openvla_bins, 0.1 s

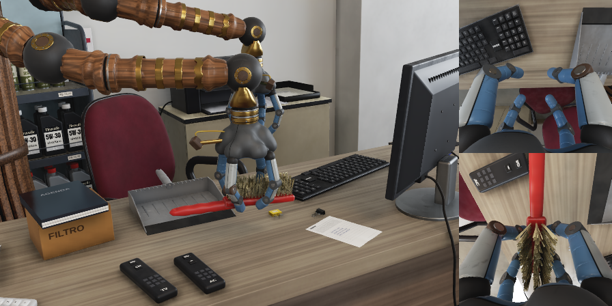R 42 105 1085, 5 96 28, 53 -26 80, 47, tips 0 -32 178, 35 2 178, 3 34 177, -31 -2 177. L 77 -75 1457, 5 96 28, -37 28 -88, 73, tips 0 47 179, 47 0 179, 0 -46 179, -47 0 179. Camera 523, -5 -96 -28

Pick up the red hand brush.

127 123 130 134 130 128 40 128 128 128 128 128 128 128 128 128 128 129 128 125 125 126 124 130 128 96 128 128 128 128 128 128 128 128 128 128 128 128
